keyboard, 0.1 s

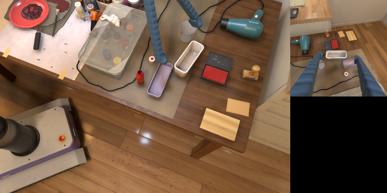R 122 729 519, 41 85 -32, -66 3 -75, 190. Camera 875, -2 93 37, 100 2 0

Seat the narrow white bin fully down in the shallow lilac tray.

> d5 f6 w2 k1 q2
